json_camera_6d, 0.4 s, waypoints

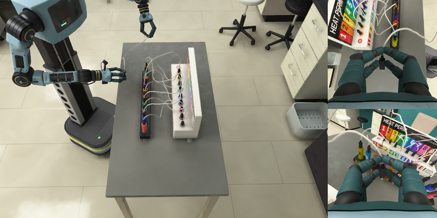R -232 -200 1497, 89 -10 45, 43 54 -72, 0, tips 18 -7 128, 19 7 128, -19 12 131, -19 -12 131. L -89 -458 1612, 21 95 23, -98 18 11, 0, tips 18 9 128, 19 -3 127, -19 -12 130, -19 12 130. Base. Camera 1306, 0 -58 -82
{"right": {"position": [-0.232, -0.200, 1.497], "rotation": [0.172, -0.834, -0.524, 0.432, 0.542, -0.721], "gripper": 0.000, "thumb": [0.018, -0.007, 0.128], "index": [0.019, 0.007, 0.128], "middle": [-0.019, 0.012, 0.131], "ring": [-0.019, -0.012, 0.131]}, "left": {"position": [-0.089, -0.458, 1.612], "rotation": [-0.065, 0.249, -0.966, -0.976, 0.185, 0.113], "gripper": 0.000, "thumb": [0.018, 0.009, 0.128], "index": [0.019, -0.003, 0.127], "middle": [-0.019, -0.012, 0.130], "ring": [-0.019, 0.012, 0.130]}, "base": [0.000, 0.000, 0.000]}

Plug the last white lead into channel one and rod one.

{"right": {"position": [-0.221, -0.240, 1.526], "rotation": [0.113, -0.515, -0.850, 0.164, 0.853, -0.495], "gripper": 0.000, "thumb": [0.018, 0.013, 0.115], "index": [0.019, -0.023, 0.106], "middle": [-0.019, -0.028, 0.102], "ring": [-0.019, 0.027, 0.102]}, "left": {"position": [-0.016, -0.442, 1.644], "rotation": [0.020, 0.008, -1.000, -0.882, 0.472, -0.013], "gripper": 0.000, "thumb": [0.018, -0.012, 0.116], "index": [0.019, 0.025, 0.105], "middle": [-0.019, 0.027, 0.102], "ring": [-0.019, -0.027, 0.103]}, "base": [0.000, 0.000, 0.000]}
